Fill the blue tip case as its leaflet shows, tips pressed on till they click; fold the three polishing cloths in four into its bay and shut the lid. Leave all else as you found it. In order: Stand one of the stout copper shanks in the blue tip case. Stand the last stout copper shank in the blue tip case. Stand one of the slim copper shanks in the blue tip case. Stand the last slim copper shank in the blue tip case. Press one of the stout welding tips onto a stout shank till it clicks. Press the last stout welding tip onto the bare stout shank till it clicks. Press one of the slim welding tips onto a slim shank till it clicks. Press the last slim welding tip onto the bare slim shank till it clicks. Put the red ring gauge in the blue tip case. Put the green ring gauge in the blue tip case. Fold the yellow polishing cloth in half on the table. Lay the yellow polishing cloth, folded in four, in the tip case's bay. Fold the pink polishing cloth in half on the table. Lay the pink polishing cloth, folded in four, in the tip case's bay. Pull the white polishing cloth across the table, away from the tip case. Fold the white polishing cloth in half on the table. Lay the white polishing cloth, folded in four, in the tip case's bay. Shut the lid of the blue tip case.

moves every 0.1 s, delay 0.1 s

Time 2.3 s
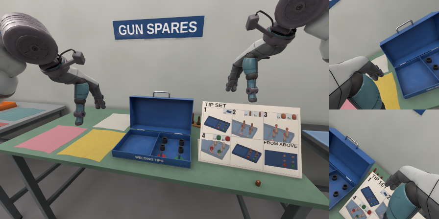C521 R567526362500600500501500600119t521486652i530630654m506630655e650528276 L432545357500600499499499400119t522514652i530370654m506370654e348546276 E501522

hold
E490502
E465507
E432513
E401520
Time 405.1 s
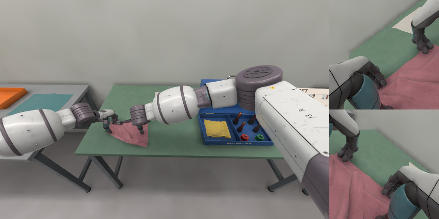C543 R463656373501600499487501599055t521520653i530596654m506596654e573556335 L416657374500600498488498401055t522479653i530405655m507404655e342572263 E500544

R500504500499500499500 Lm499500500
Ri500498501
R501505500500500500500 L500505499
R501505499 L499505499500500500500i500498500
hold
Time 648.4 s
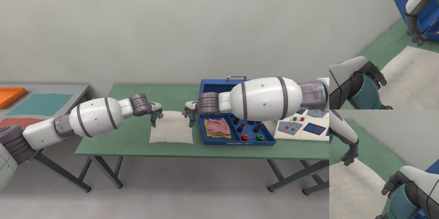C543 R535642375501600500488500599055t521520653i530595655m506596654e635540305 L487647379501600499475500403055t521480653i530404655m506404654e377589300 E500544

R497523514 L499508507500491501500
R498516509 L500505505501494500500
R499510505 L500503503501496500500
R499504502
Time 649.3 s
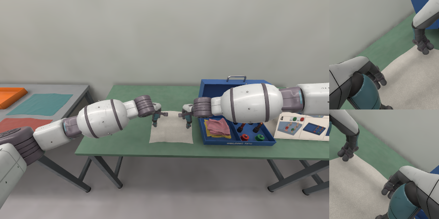C543 R534649380501600500489500599055t521520653i530595655m506596654e631545308 L486650381500600500486500401055t521480653i530404655m506404654e380592301 E500544

R500504500 L500505500e501499501
R500506500 L500507500500499500500
R500507501500500501500 L500507500
R501507501 L500507500
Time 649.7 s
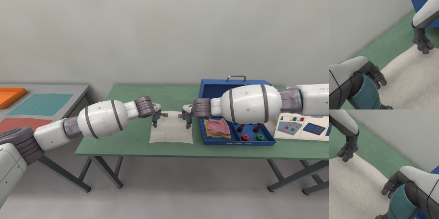C543 R534651380500600500489500599055t521520653i530595655m506596654e631546308 L486652382500600500486500401055t521480653i530404655m506404654e380592301 E500544

R501505501 L500505500
R500503500 L500503500
hold
hold
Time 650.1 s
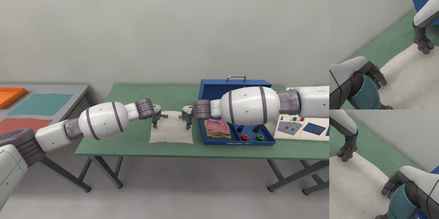C543 R534653380500600500489500599055t521520653i530595655m506596654e631547308 L486654381500600500486500401055t521480653i530404655m506404654e380593300 E500544

hold
R500502500 L500502500
R500503500 L500503500
R500503500 L500504500
R500503500 L500503500
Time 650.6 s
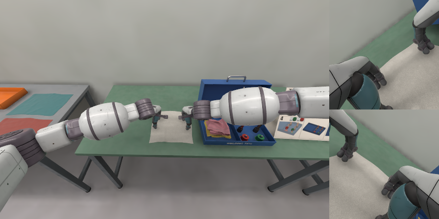C543 R534654380500600500489500599055t521520653i530595655m506596654e631548308 L486655381500600500486500401055t521480653i530404655m506404654e380594300 E500544

R500504500 L500504500
R500504500 L500504500
R500503500 L500504500
R500503500 L500503500
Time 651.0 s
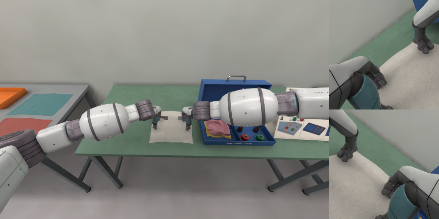C543 R534655380500600500489500599055t521520653i530595655m506596654e631549308 L486656381500600500486500401055t521480653i530404655m506404654e381594300 E500544

R500503500 L500503500
R500503500 L500504500
R500504500
hold
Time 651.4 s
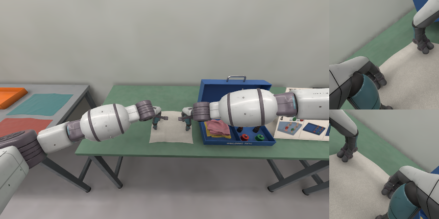C543 R534656381500600500489500599055t521520653i530595655m506596654e630550309 L486657382500600500486500401055t521480653i530404655m506404654e381595300 E500544

hold
hold
hold
R501503500
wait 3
Rt500505500i500496500m500497500 Lt500497500i500504500m500503500
Rt500507500i500495500m500495500 L500504500500500501500t500495500i500505500m500505500
Ri500495500 Li500505500
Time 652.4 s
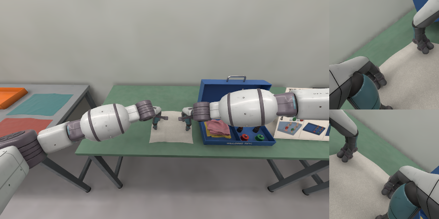C543 R534656381499600500489500599052t521522653i530594655m506594654e630549309 L486657382500600500486500401053t521479653i530406655m506406654e381595300 E500544

Rt500505500i500495500m500495500 Li500505500m500505500
Rt500505500i500495500m500495500 L499503501t501496500i500505500m500505500
R500504501i500495500m500495500 L499504501t501496500i500505500m500505500
Rt500505500i500495500m500495500 Lt500496500i500505500m500505500
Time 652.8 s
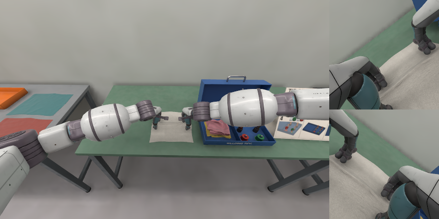C543 R534656381499600500489500599040t521527654i530588655m506588654e630549309 L486657382500600500486500401043t521476653i530412655m506412654e381595300 E500544

Rt500505500i500495500m500495500 Lt500495500i500505500m500505500
R501503500t501506500i500495500m500495500 Li500505500m500505500
Rt501506500i500495500m500495500 Lt500494500i500505500m500505500
R501504501t500506500i500495500m500495500 Lt500494500i500505500m500505500
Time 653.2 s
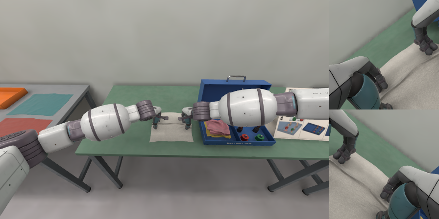C543 R534656381499600500489500599032t521531654i530583655m506582654e630549309 L486657382500600499486499401037t521474653i530417655m506418654e381595301 E500544

Rt500506500i500494500m500495500 L499504501t501494500i500505500m500505500
Rt500507499i500494500m500495500 L499503501500500500500t501493500i500505500m500505500
Rt500507499i500494500m500495500 L499504501t500493500i500505500m500505500
Rt500507499i500494500m500495500 Lt500493500i500505500m500505500
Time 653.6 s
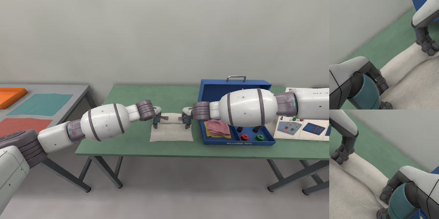C543 R534656381499600500489500599020t521536654i530576655m506576654e630549309 L486657382500600499486499401026t521470654i530423655m506424654e381595301 E500544

R500503500i500494500m500495500 Lt500492499i500506500m500505500
Rt500504500i500494500m500495500 Lt500491499i500506500m500505500
R501504500t500504500i500494500m500495500 Lt500491499i500506500m500505500
R501504500t500504500i500494500m500495500 L499503501t500494500i500506500m500505500
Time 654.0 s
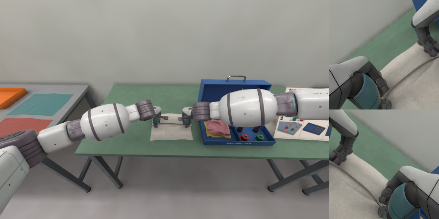C543 R534656381499600500489500599007t521543653i530569655m506570655e630550309 L486657382500600499486499401013t521463653i530430655m506430655e381595300 E500544

Rt500504500i500493499m500495500 Lt500495500i500506500m500505500
Rt500505500m500495500 L500504500t500495500i500506499m500505500
Rt500505500m500495500 Lt500494500i500505499m500505500
Rt500505499i499493498m500498499 Lt500494500
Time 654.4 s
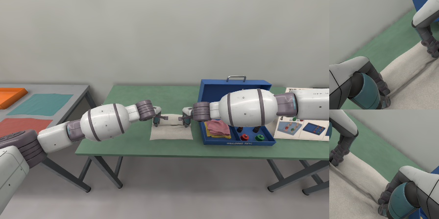C543 R534656381499600500489500599000t521546653i530564655m506564655e630550309 L486657382500600499486499401000t521457654i530437655m506436655e381595300 E500544

Rt501515495i499487495m500496497 L499504501t501493500
Rt502523491i499481492m500493496 Lt501492499
Rt503526490i499480492 Lt500494499
Lt501486496i499509497m500503498
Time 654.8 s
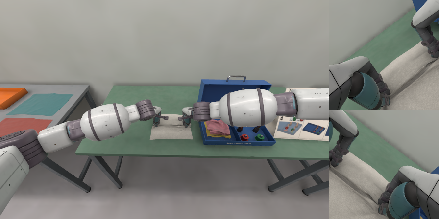C543 R534656381499600500489500599000t521547654i531563655m506560653e630550309 L487657381500600499486499401000t521455655i530437655m506439655e381595300 E500544

Ri497484493m501496498 L499504502t502478492i499515494m500506496
Lt503471489i499519492m501508496
Rt507522492 L499503501
R500504500
